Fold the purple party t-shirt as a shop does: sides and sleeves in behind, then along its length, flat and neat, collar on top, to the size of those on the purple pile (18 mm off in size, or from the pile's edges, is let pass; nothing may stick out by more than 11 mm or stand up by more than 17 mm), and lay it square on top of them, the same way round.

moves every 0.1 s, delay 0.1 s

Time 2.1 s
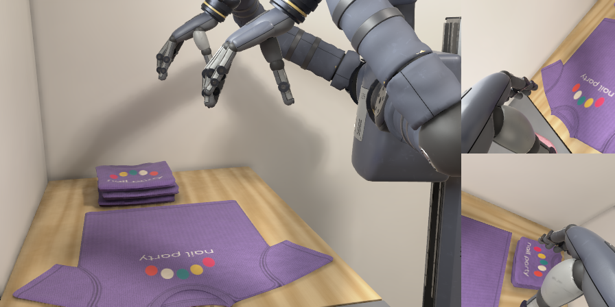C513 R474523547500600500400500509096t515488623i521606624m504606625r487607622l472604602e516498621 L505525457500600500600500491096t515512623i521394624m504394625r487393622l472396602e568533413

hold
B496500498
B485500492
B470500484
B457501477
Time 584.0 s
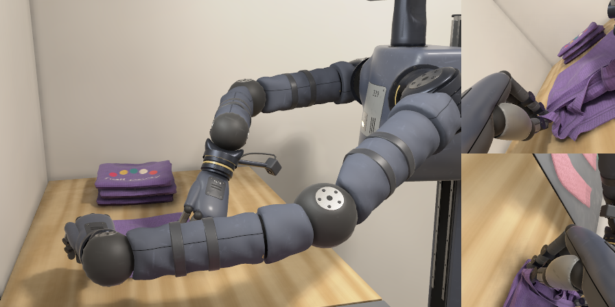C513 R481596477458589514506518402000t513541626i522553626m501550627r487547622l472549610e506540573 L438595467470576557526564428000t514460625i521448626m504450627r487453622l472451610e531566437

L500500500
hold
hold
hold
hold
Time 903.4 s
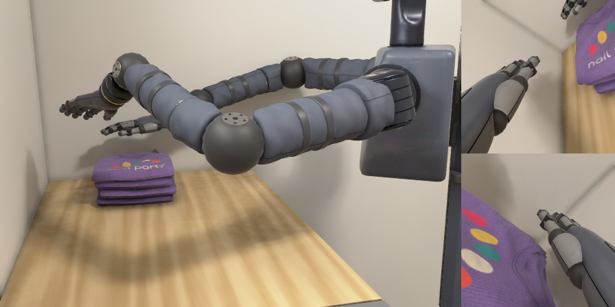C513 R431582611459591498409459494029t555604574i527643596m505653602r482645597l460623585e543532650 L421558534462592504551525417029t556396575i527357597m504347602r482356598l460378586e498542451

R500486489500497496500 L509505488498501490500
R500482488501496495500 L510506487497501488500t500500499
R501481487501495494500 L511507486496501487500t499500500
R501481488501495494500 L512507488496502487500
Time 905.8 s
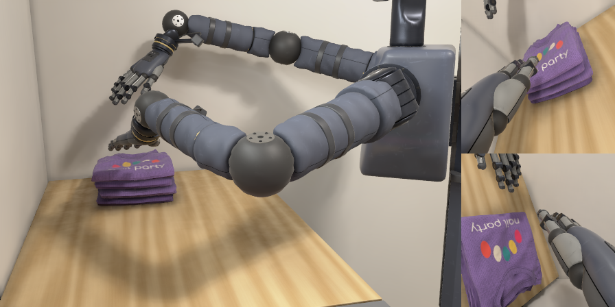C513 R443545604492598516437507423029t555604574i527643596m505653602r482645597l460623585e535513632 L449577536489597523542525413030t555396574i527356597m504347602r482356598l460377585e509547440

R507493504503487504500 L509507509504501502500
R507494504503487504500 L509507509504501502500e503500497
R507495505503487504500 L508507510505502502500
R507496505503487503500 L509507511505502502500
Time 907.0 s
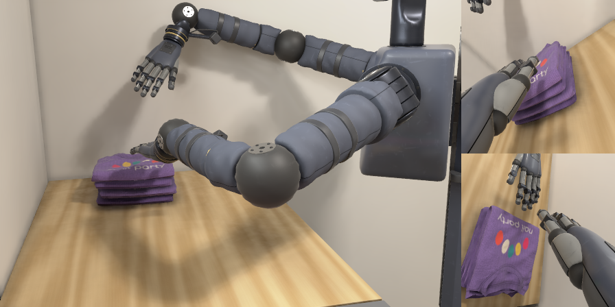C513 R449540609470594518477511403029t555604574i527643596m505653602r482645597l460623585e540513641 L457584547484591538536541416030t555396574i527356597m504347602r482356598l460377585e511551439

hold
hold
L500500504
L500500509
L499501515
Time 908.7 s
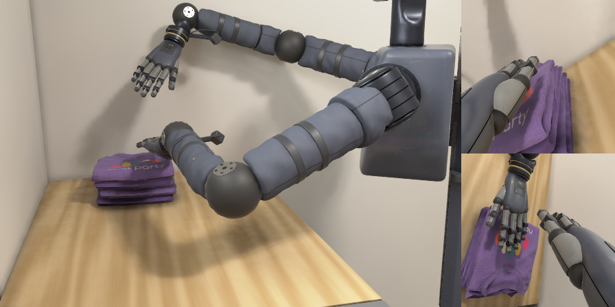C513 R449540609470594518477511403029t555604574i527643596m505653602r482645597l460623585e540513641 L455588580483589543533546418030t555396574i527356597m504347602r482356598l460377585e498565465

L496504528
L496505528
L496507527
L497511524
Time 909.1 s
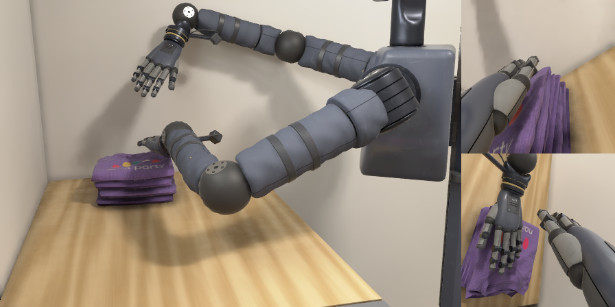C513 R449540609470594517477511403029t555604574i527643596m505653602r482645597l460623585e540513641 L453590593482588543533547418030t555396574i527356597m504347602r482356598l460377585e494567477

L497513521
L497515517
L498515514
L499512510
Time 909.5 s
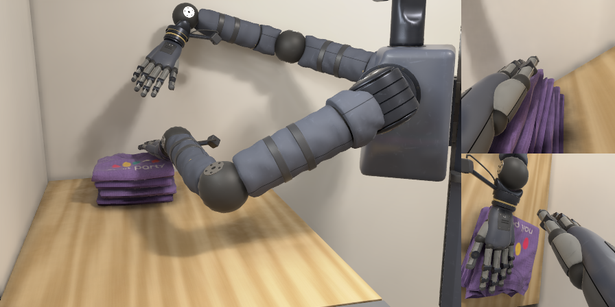C513 R449540609470594517477511403029t555604574i527643596m505653602r482645597l460623585e540513641 L451595602482588543533547418030t555396574i527356597m504347602r482356598l460377585e494570486

L499508506
hold
L500501500
L500500500
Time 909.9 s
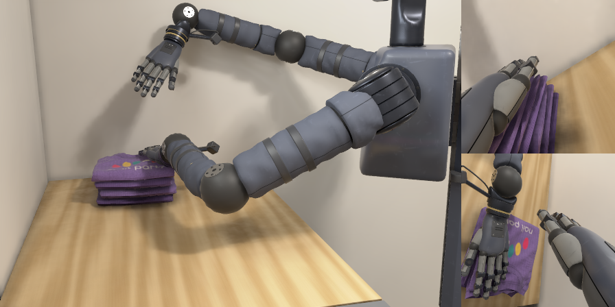C513 R449540609470594517477511403029t555604574i527643596m505653602r482645597l460623585e540513641 L451599605482588543533547418030t555396574i527356597m504347602r482356598l460377585e494571489

hold
hold
L500502500
L500504500
L500506500
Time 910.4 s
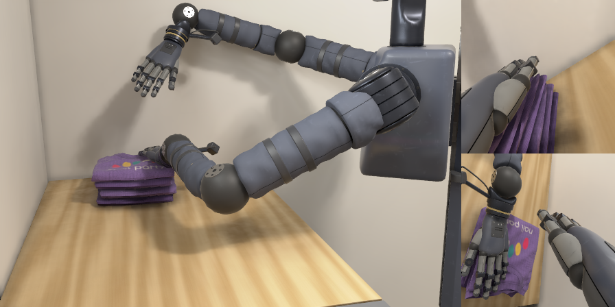C513 R449540609470594517477511403029t555604574i527643596m505653602r482645597l460623585e540513641 L451600605482588543533547418030t555396574i527356597m504347602r482356598l460377585e494572489

L500506500
L500506500
L500506500
L500506500
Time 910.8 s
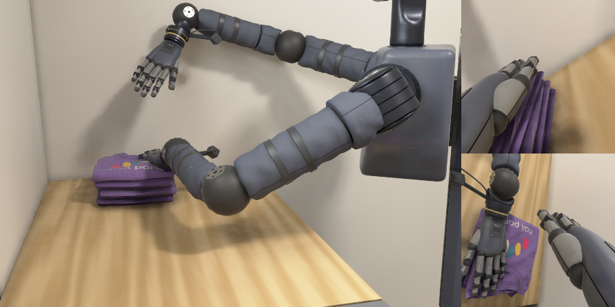C513 R449540609470594517477511403029t555604574i527643596m505653602r482645597l460623585e540513641 L451602605482588543533547418030t555396574i527356597m504347602r482355597l460377585e495572490

L500505500
L500506500
L500506500r501500500
L501507500
Ll500501501
R499500500 L500507500501500499500
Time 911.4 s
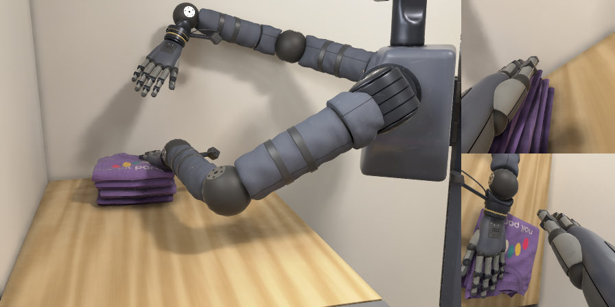C513 R450540609469594517477511403029t555604574i527643596m505653602r482645597l460623585e540513641 L451603605481588543533547418030t555396574i527356596m504346602r482355597l460376584e495573490

Lr500500501
Ll500501502
Li500501501
hold
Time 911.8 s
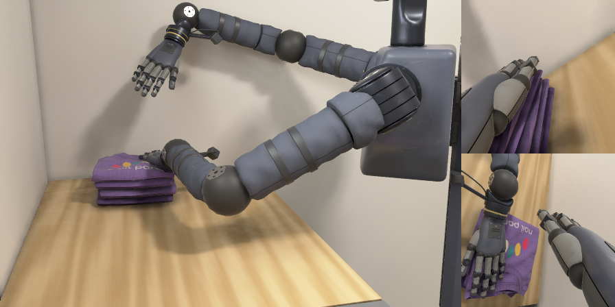C513 R450540609469594517477511403029t555604574i527643596m505653602r482645597l460623585e540513641 L451603605481588543533547418030t555396574i527356596m504346602r482354596l460376584e495573490

Lm500501501r500502502l500502502
hold
L500502500
L501496500
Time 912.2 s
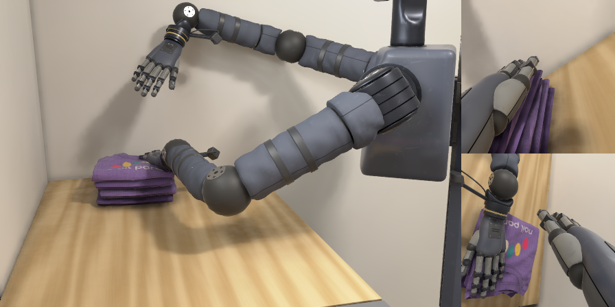C513 R450540609469594517477511403029t555604574i527643596m505653602r482645597l460623585e540513641 L451603605481588543533547418029t555396574i527357597m504347602r482355598l460377585e495573490

L501489500502500498500
L501482499r501500500l501501501
L502477492
L503477484i500499500r500500499l500499499
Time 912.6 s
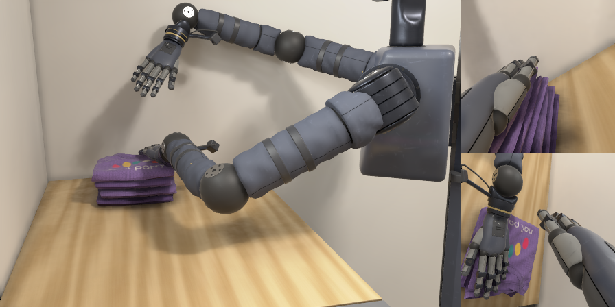C513 R449540609470594517477511403029t555604574i527643596m505653602r482645597l460623585e540513641 L451597605483588544534547419029t555396574i527357597m504347602r483356598l460378586e494571489

L503482476m500499500
L503488472
L504494471i500500499
L504497472i500499498m500500499
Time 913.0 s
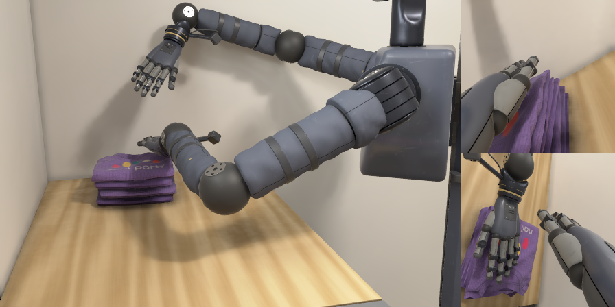C513 R449540609470594517477511403029t555604574i527643596m505653602r482645597l460623585e540513641 L452590594483588544534548419030t555396574i527356597m504346602r483356597l460377585e494568480

L504498472i500500499m500501500
L504499472i500500501
L504500471
L504500470
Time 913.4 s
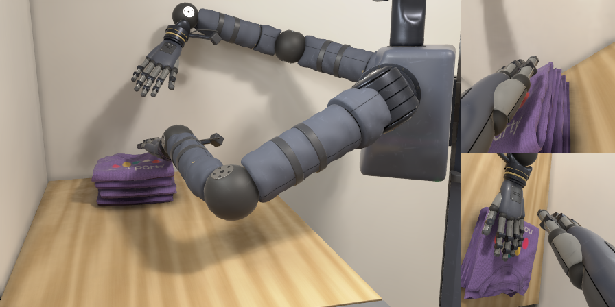C513 R449540609470594517477511403029t555604574i527643596m505653602r482645597l460623585e540513641 L454590582483588544534548419030t555396574i527356596m504347602r483356597l460377585e497567468

L503499470i500500499m500499500
L504500470i500499498
L504500469
L504499469i500499498m500500499
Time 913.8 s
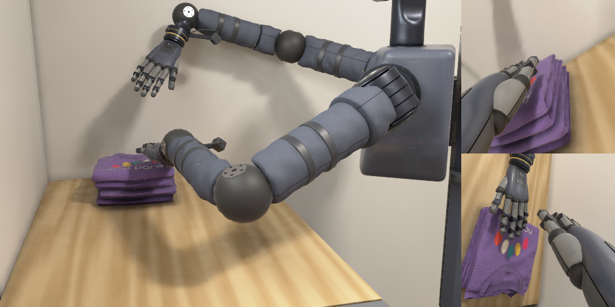C513 R449540609470594517477511403029t555604574i527643596m505653602r482645597l460623585e540513641 L456589569483588544534548419029t555396574i526358598m504346602r483356597l460377585e502563456

L504499472m500501500
L503500477
L502500483
L501501488
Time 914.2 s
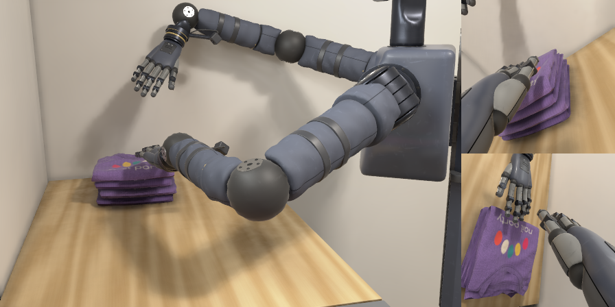C513 R449540609470594517477511403029t555604574i527643596m505653602r482645597l460623585e540513641 L457589557483588544534548419028t555396574i526359600m504347602r483356597l460377585e507558445

L501500494
hold
hold
hold
L499500504e496497503
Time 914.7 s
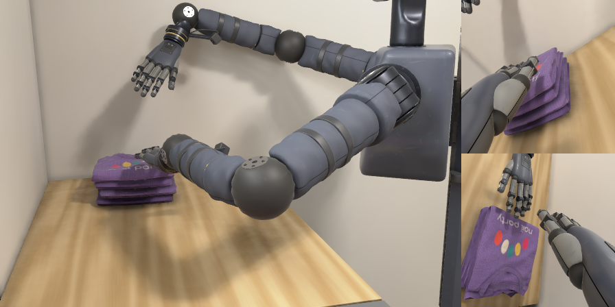C513 R449540609470594517477511403029t555604574i527643596m505653602r482645597l460623585e540513641 L458589555483588544534547419028t555396574i526359600m504347602r483356597l460377585e509557443

L499500509e494500507
L497500514500501499500
L496500517
L496499521501501499500
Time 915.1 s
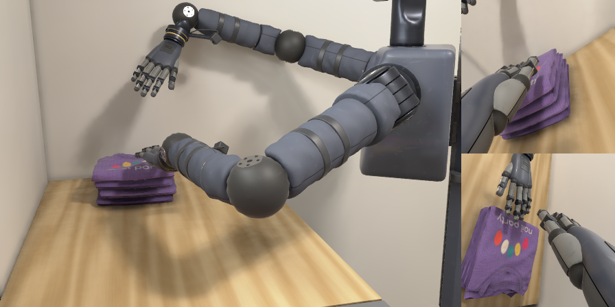C513 R449540609470594517477511403029t555604574i527643596m505653602r482645597l460623585e540513641 L457589558484588544534547418028t555396574i526359600m504347602r483356597l460377585e507557446

L495499524501501499500
L495499524501502500500
L495500523501502500500
L495500523501501499500
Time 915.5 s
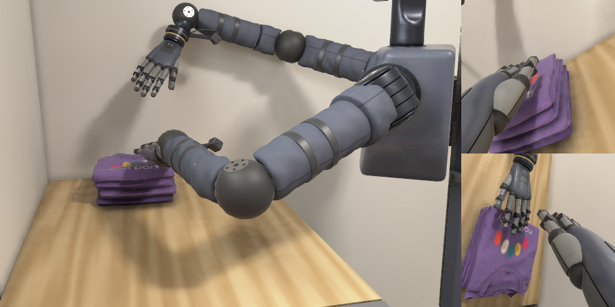C513 R449540609470594517477511403029t555604574i527643596m505653602r482645597l460623585e540513641 L455589568486588546532548418028t555396574i526359600m504347602r482356597l460377585e502561454

L495500523501501499500
L495501522501501499500
L495503522501501499500
L495508521502501498500
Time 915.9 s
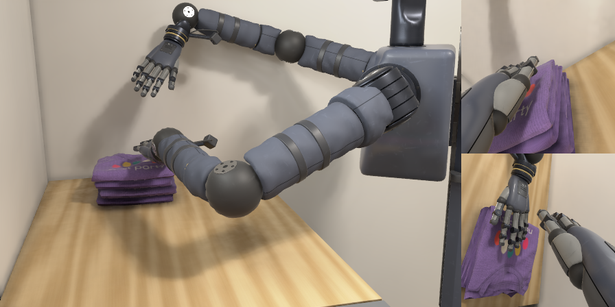C513 R449540609470594518477511403029t555604574i527643596m505653602r482645597l460623585e540513641 L453589578488587547532548418028t555396574i526359600m504347602r482356597l460377585e498563463

L496514519502501498500
L497516513502501499500
L498515507
L499512503
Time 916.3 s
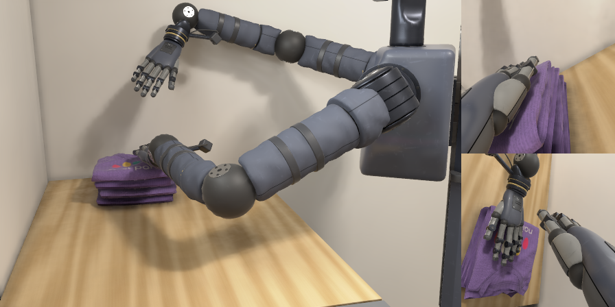C513 R449540609470594517477511403029t555604574i527643596m505653602r482645597l460623585e540513641 L451594586491586549531549419028t555396574i526359600m504347602r482356597l460377585e496567471

L500509501
hold
L501501500
hold
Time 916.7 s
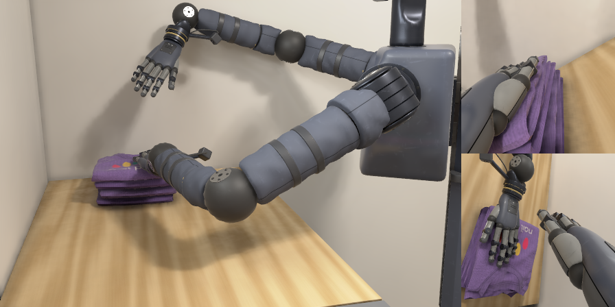C513 R449540609470594517477511403029t555604574i527643596m505653602r482645597l460623585e540513641 L451598587491586550531550419028t555396574i526359600m504347602r482356597l460377585e497569472

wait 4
L500500500
L500502500
L500505501
L501506501
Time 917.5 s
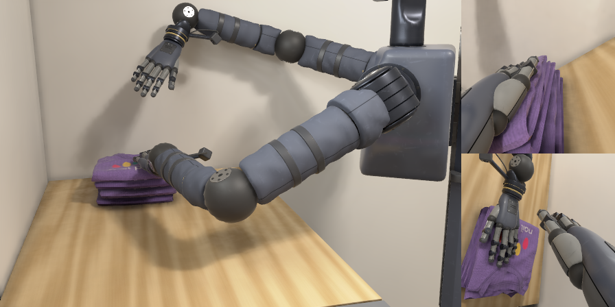C513 R449540609470594517477511403029t555604574i527643596m505653602r482645597l460623585e540513641 L451598587491586550531550419028t555396574i526359600m504347602r482356597l460377585e497569472

L501506500
L500505500
L500505500i501497496
L500505500i501497495
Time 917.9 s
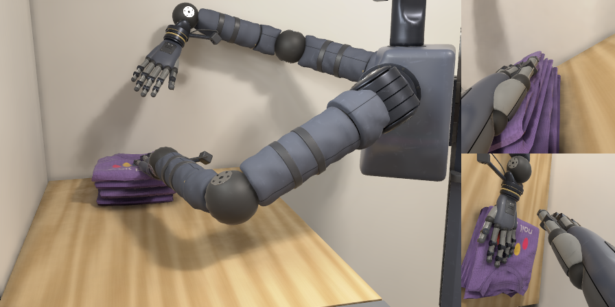C513 R449540609470594517477511403029t555604574i527643596m505653602r482645597l460623585e540513641 L451601587491586550531550419029t555396574i526358599m504347602r482356597l460377585e497570473

L500505500i501497495
L501505500
L501506500i501497495m500500501
Li501497495
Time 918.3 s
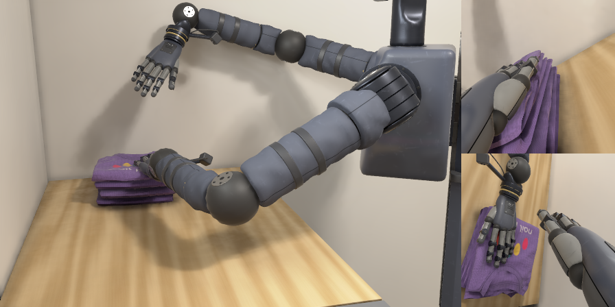C513 R449540609469594517477511403029t555604574i527643596m505653602r482645597l460623585e540513641 L451601587491586550531550419030t555396574i526357597m504346601r482355597l460377585e498571473

L500506500i501497494
L500507500i502496492l500501501
L501507501i502495491
Li501496491
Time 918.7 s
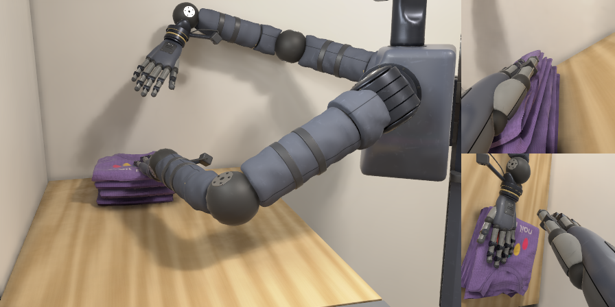C513 R450540609469594517477511403029t555604574i527643596m505653602r482645597l460623585e540513641 L451601587491586550531550419031t555396574i527354594m504346601r482355597l460377585e498571473

Li500498495m500502502
Li499503504r500500501
Li499503505l500501501
Lt499500500m501501501
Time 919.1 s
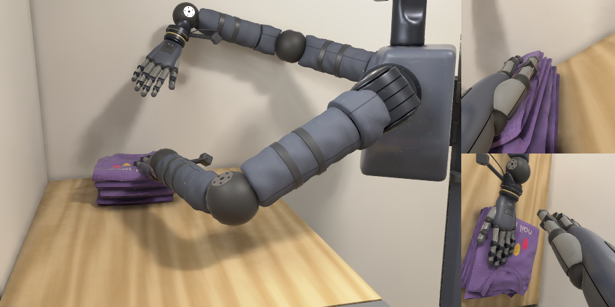C513 R450540609469594517477511403029t555604574i527643596m505653602r482645597l460623585e540513641 L451601587491586550531550419032t555396574i528353591m504346602r482355597l460377585e498571473

Li499503504
Lt498500500
L501507500t498499500l500501501
Lt496499500i500501502
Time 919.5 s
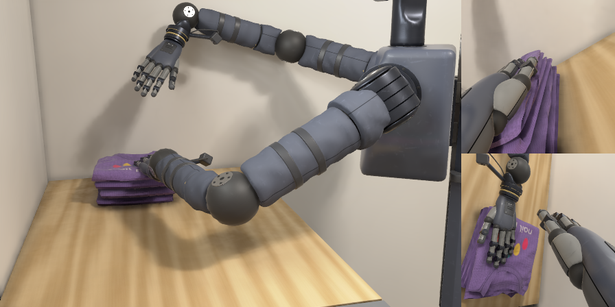C513 R450540609469594517477511403029t555604574i527643596m505653602r482645597l460623585e540513641 L451601587491586550531550419030t553396574i527356596m504346602r482355597l460377585e498571473

L501503500
L500497500t498500500
L499490500t499499501i500501501m500502502
L498482499500500500500l500501501
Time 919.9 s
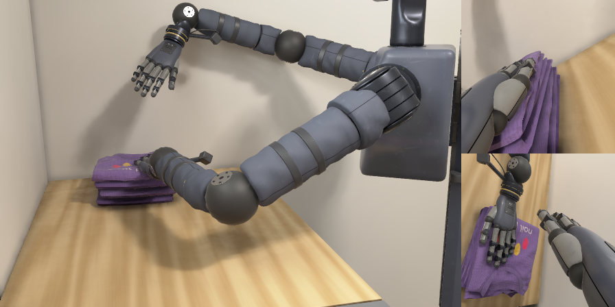C513 R449540609470594517477511403029t555604574i527643596m505653602r482645597l460623585e540513641 L451600587491586550531550419028t550395574i527356597m505347602r482355598l460377585e497571473

L492478497500499499500t502500500m500500501
L485479496500498499500m500499499l500499500
L476485495501497499500m500499499l500499499
L470491494501496499500t502501500m500498497
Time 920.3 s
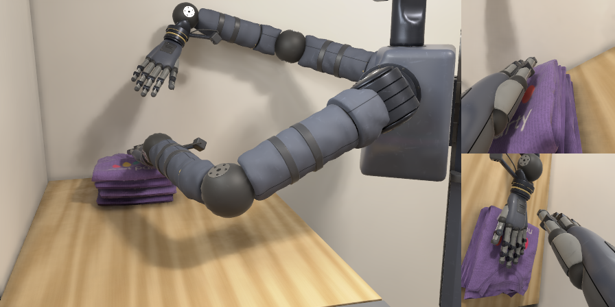C513 R449540609470594517477511403029t555604574i527643596m505653602r482645597l460623585e540513641 L446592586491586550533549420027t552395574i527357597m505348604r482355598l460377585e496567473

L468496494501496499500t503501500m500497496
L469498493500496499500l500501501
L473501494500497499500l500501501
L475501495t501500500l499497496
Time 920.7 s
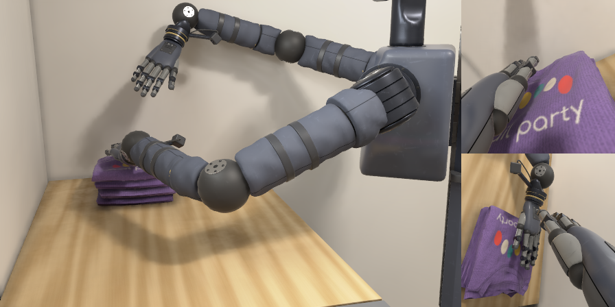C513 R449540609470594517477511403029t555604574i527643596m505653602r482645597l460623585e540513641 L433590583490586550539549422028t555396574i527357597m505348605r482355598l461380589e494566477

L481502496500498500500l499496495
L487500497500498500500t501500500
L493500499
Lt501500500
